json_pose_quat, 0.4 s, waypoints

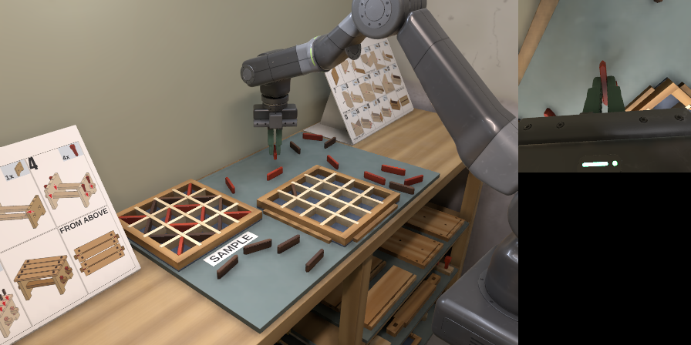R 720 -8 70, 0 0 -100, -65 -76 0, 7. Base. Camera -85 767 575, 66 -59 -46, -67 -74 -1
{"arm": {"position": [0.720, -0.008, 0.070], "rotation": [0.001, -0.937, 0.348, -0.001], "gripper": 0.007}, "base": [0.000, 0.000, 0.000]}

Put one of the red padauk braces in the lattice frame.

{"arm": {"position": [0.613, -0.036, 0.075], "rotation": [0.000, -0.941, 0.339, 0.001], "gripper": 0.000}}
